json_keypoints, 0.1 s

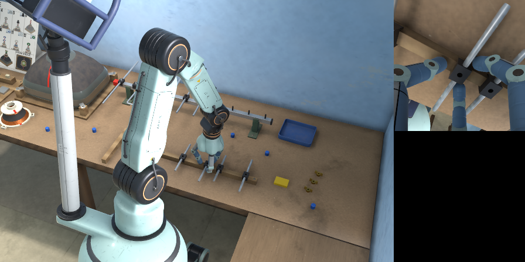R 273 -91 754, 0 8 -100, 1 -100 -8, 38, tips 0 -26 146, 24 14 147, -23 13 147. Base. Camera -751 -471 1915, 68 28 -68, 38 -92 0
{"arm": {"points": [272.9, -100.4, 873.7, 272.7, -62.4, 756.3, 273.4, -119.8, 751.8], "thumb": [0.0, -26.4, 146.3], "index": [23.7, 14.0, 146.9], "middle": [-23.0, 13.2, 146.8]}, "base": [0.0, 0.0, 0.000]}

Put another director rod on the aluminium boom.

{"arm": {"points": [273.6, -99.1, 873.8, 273.7, -67.2, 755.7, 274.3, -114.3, 752.5], "thumb": [0.0, -21.7, 146.8], "index": [18.8, 11.0, 146.9], "middle": [-18.1, 10.2, 146.8]}, "base": [0.1, -0.1, 0.000]}
